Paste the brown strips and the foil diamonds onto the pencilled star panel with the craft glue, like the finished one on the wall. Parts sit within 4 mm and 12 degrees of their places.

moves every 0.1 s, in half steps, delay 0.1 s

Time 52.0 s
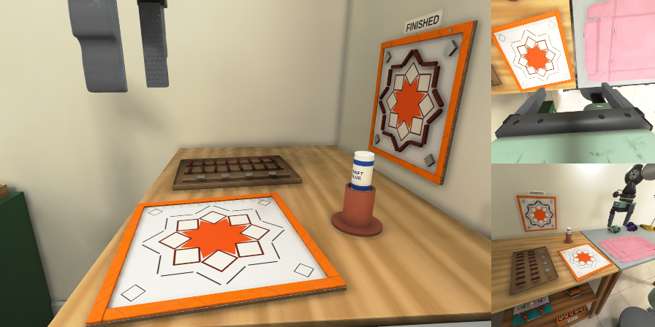C516 R480499309500600500506500400110e408424257

hold
B500504500
B500513500
B500526500
B500538499
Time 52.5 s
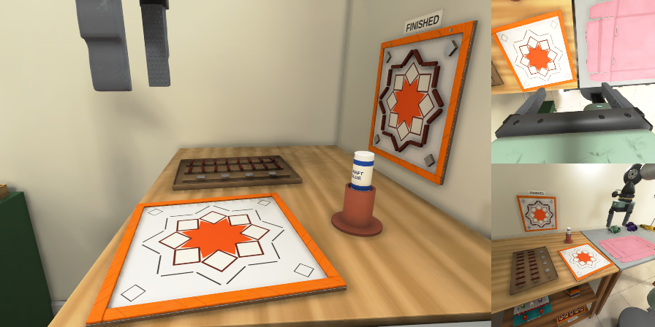C516 R480499313500600500506500400110e408424259

B500548499
B500556499
B500561500
B500563500
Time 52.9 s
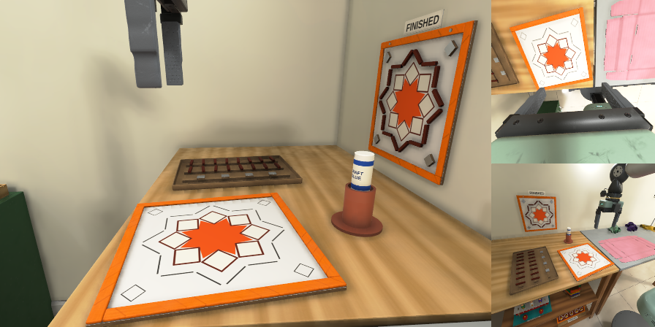C516 R478499335500600500506500400110e407424279

B500561499
B500557499
B500549499
B500540500
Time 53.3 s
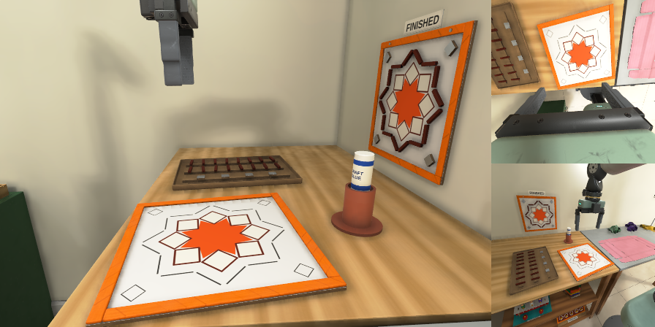C516 R477499361500600500506500400110e405424306

B500530500
B500518500
hold
hold
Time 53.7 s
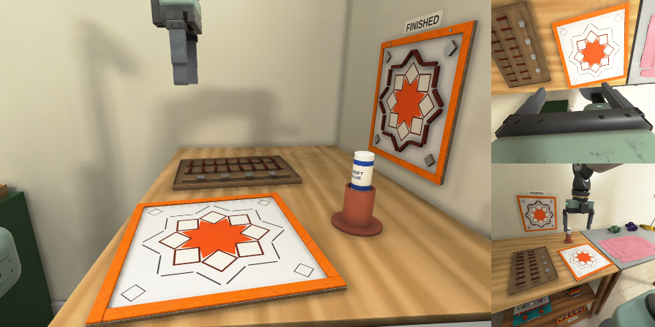C516 R476499373500600500506500400110e404424321

hold
hold
hold
R525506495500500500460
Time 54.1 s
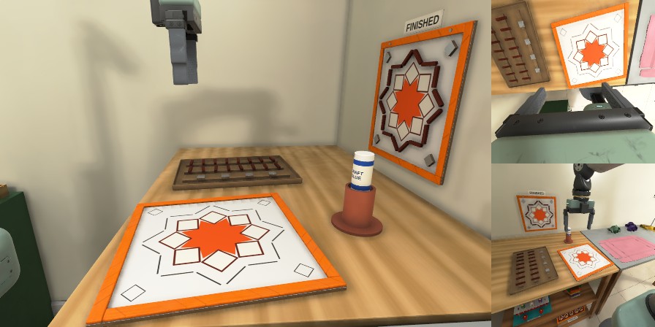C516 R476499372500600500506500400110e404424320

R553512492500500500460
R581520488500500500460
R595526486500500500483
R603530484
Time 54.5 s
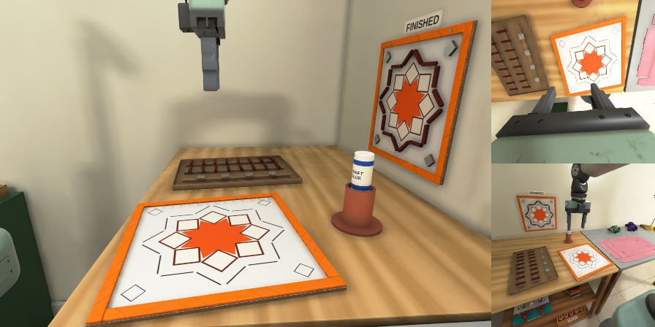C516 R490502370500600500506500400060e411426324

R603532484
R603532484
R603532484
R602532484
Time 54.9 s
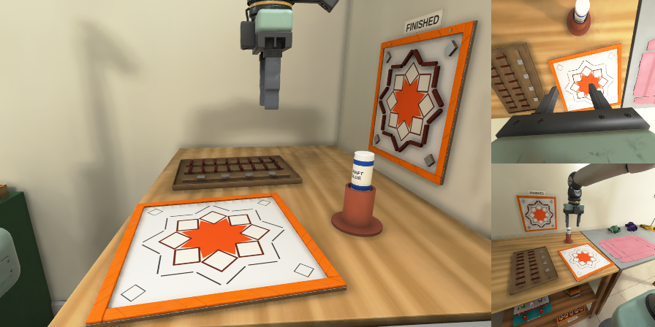C516 R513509367499600500506500400061e428435332

R602534484
R601536486
R599536485
R584530487
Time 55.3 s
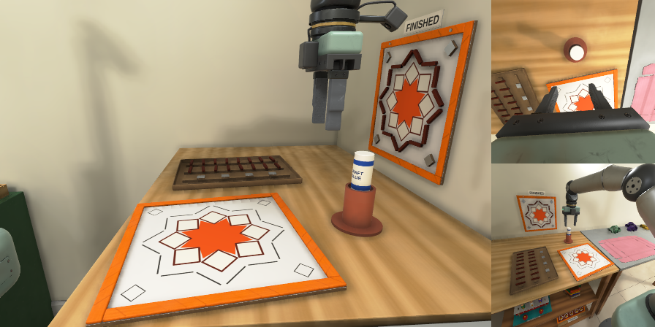C516 R535517363499600500506500400061e448450335

R566524491
R541516496
R524512497
R511504499
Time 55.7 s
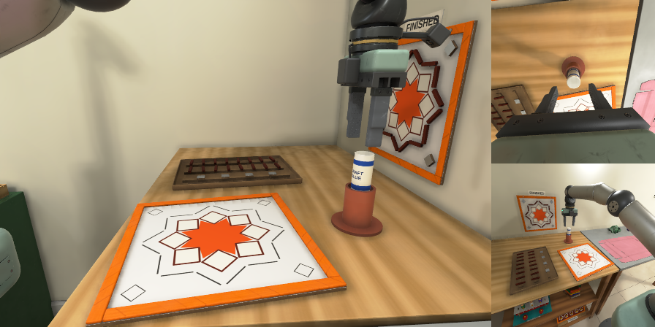C516 R548522361499600500506500400061e461467334

hold
R500500500
hold
hold
R500518500
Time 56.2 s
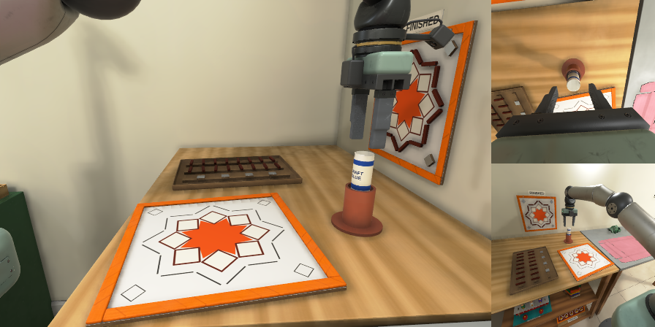C516 R549522361500600500506500400061e463469334

R501540498501500498500
R501558498
R498560499
R500552500
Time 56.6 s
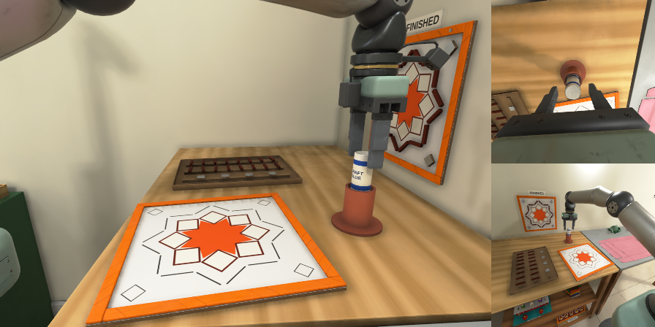C516 R549532361501600500506500400061e462468335

R500534500
R500518500
R500508500
hold
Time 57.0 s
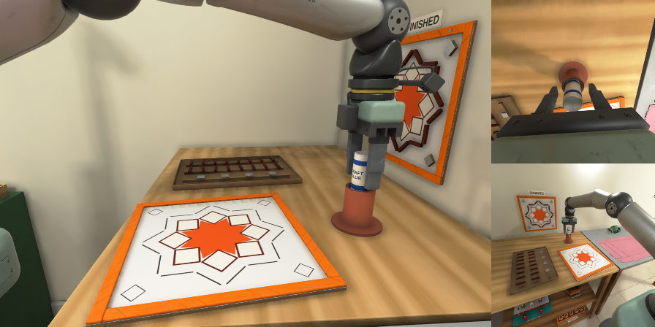C516 R549539361501600500506500400061e462469335

hold
R500500500500500500467
hold
hold
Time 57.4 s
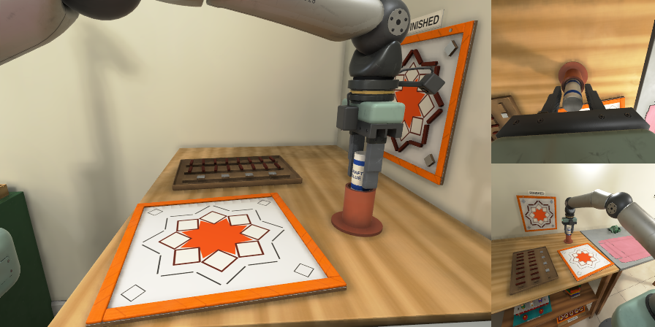C516 R549539361501600500506500400032e462469335

hold
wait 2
R500480500500500500497
R500458500
R500440500
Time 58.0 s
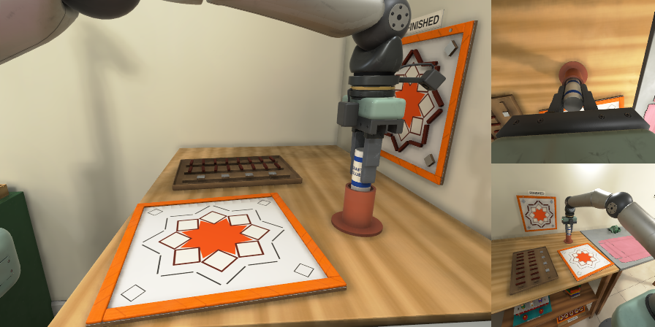C516 R549536361501600500506500400030e462469335

R498434499
R484434497
R468442496
R443460495
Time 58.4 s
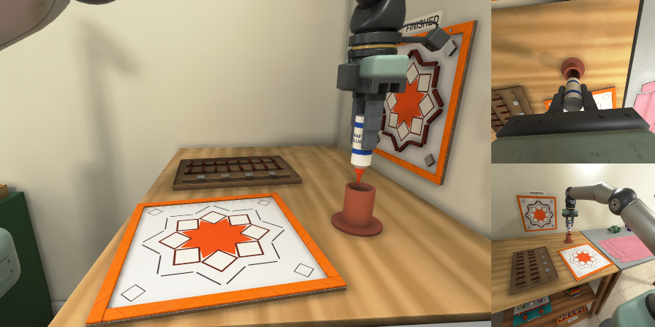C516 R546522361501600500506500400030e460465334

R423484492
R415508490e425422499
R418530489
R423548490
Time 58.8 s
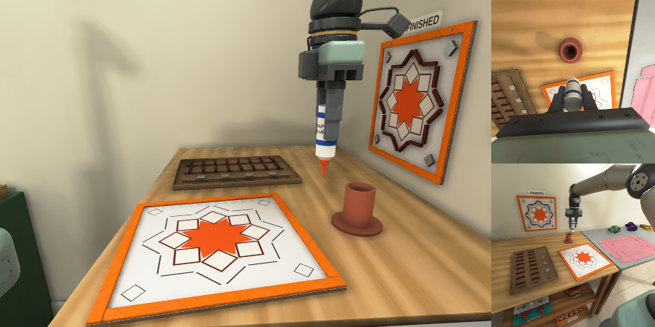C516 R530520359501600500506500400030e446448333

R432554491499500502500
R449554494
R466546495
R482532498
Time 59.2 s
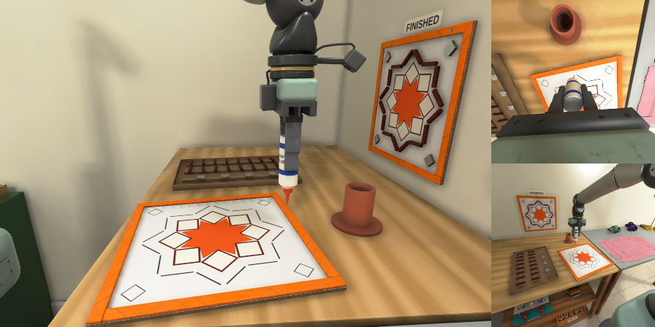C516 R517532357500600500506500400030e436440332

R492520500
hold
R500502500
R500500500
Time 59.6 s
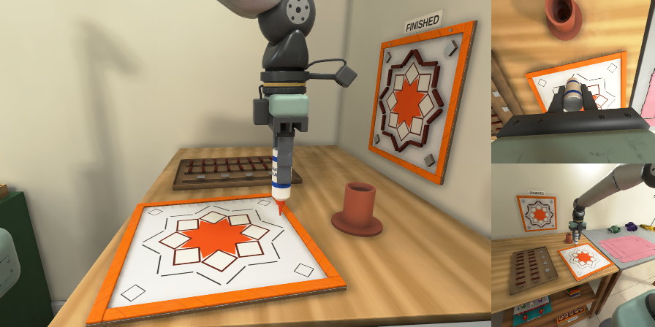C516 R515536357500600500506500400030e436440332

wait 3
R499510502
R497520503
R489524509
R481518515
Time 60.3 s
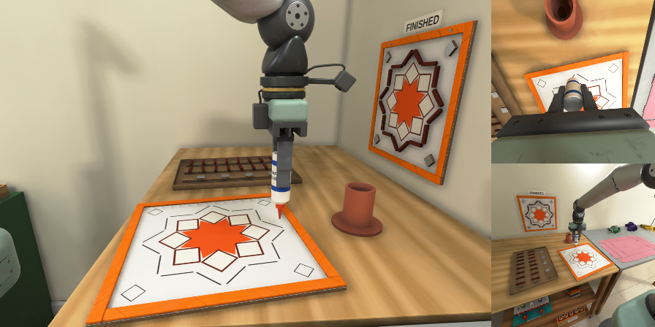C516 R515538357500600500506500400030e437441332

R476502516
R476486517
R476486524
R478498531
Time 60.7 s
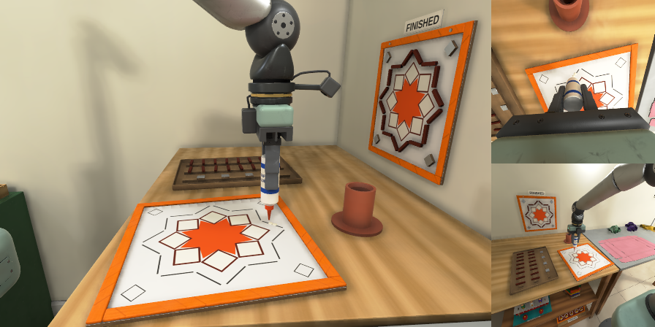C516 R510539361500600500506500400030e434439333

R486510531
R493514529
R495502530
R497488535
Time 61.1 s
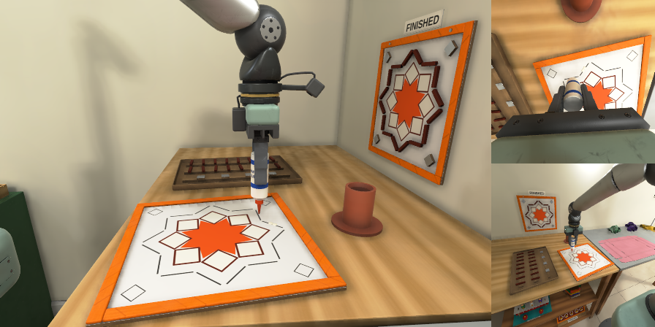C516 R506540367500600500506500400030e433439336

R515488551
R532498565
R520510548
R502514521
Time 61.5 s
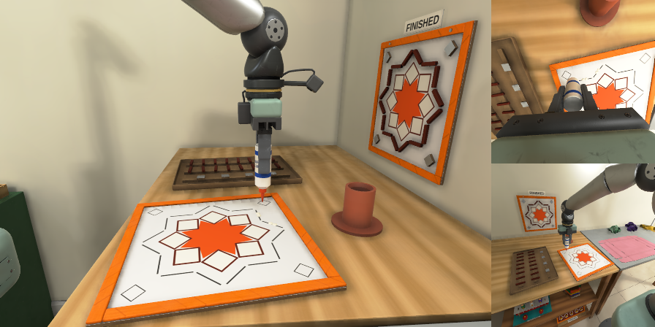C516 R510539378500600500506500400030e435444341

R491502508
R487490500
R469488471
R452496447
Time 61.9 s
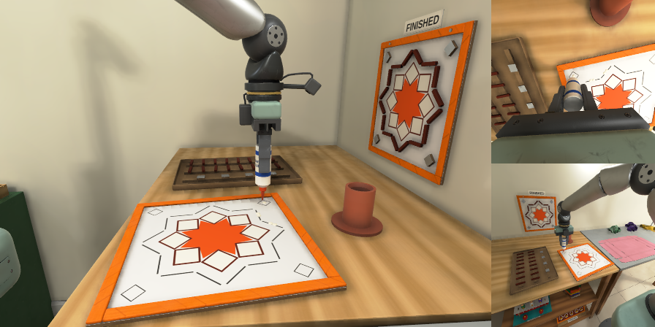C516 R508539381500600500506500400030e435444342

R453506456
R464514480
R470504495
R470488497
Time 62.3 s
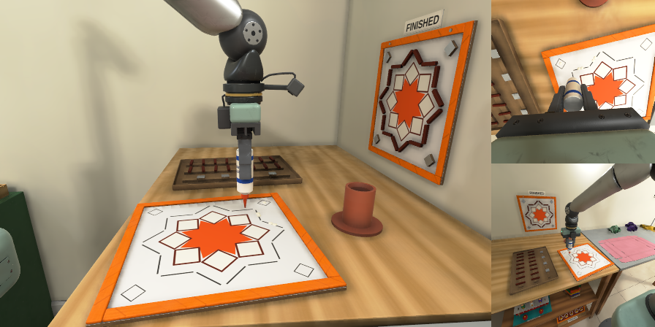C516 R499540373500600500506500400030e428438337

R466486502
R464496508
R467508511
R472514514
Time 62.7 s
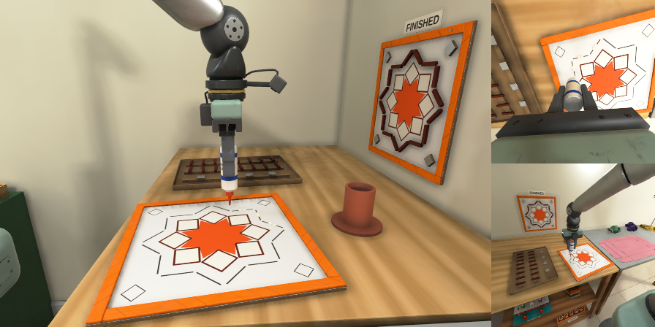C516 R492539373500600500506500400030e423434335

R476504517
R476488516
R469488505
R466496495
